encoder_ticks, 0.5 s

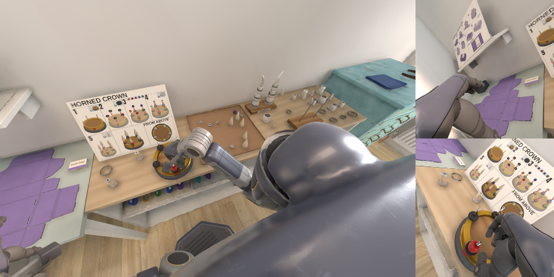R joints 56 18 -75 126 16 -91 18, 400 -103 109, -2 10 -99, 97 25 0, 18, tips 16 24 107, 17 70 108, 6 44 73, -10 41 64, -22 40 58. L joints -81 29 126 141 22 -66 -43, 400 329 202, 54 17 -83, -79 -24 -56, 96, tips 15 12 123, 21 -106 124, 4 -106 125, -13 -107 122, -28 -104 102. Torso joints 559. Base. Head -37 52. Camera 93 -47 634, 50 -37 -78, -60 -80 0
2686,2254,1193,3479,2233,1011,2251,18,16,24,107,17,70,108,6,44,73,-10,41,64,-22,40,58,1131,2377,3483,3653,2297,1296,1554,96,15,12,123,21,-106,124,4,-106,125,-13,-107,122,-28,-104,102,559,0,0,2048,1630,2635

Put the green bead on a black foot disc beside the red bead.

2980,2227,1263,3451,2490,967,1861,21,16,22,107,16,72,108,6,44,73,-10,40,66,-22,40,59,1131,2378,3483,3653,2296,1297,1554,96,15,12,123,21,-106,124,4,-106,125,-13,-107,122,-28,-104,102,559,0,0,2048,1630,2635
